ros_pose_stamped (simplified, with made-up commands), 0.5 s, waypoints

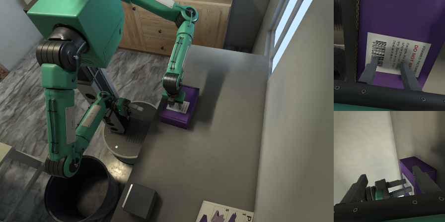R 286 -223 971, 98 -13 -17, -17 3 -99, 90. L 436 -107 906, 3 0 -100, 99 -13 3, 46. Base. Camera 595 -663 1812, -19 49 -85, 97 22 -9
right_pose: {position: {x: 0.2858, y: -0.2234, z: 0.9715}, orientation: {x: -0.503, y: 0.576, z: -0.482, w: 0.427}}
right_gripper: {position: 0.0902}
left_pose: {position: {x: 0.4361, y: -0.1074, z: 0.9060}, orientation: {x: 0.752, y: 0.659, z: 0.012, w: 0.012}}
left_gripper: {position: 0.0459}
base: {forward: 0.0000, left: 0.0000, turn_left: 0.000}

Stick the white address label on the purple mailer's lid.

right_pose: {position: {x: 0.2852, y: -0.2228, z: 0.9721}, orientation: {x: -0.503, y: 0.576, z: -0.482, w: 0.427}}
left_pose: {position: {x: 0.4389, y: -0.0831, z: 0.9003}, orientation: {x: 0.751, y: 0.660, z: 0.013, w: 0.014}}
left_gripper: {position: 0.0467}
base: {forward: -0.0003, left: -0.0001, turn_left: 0.000}
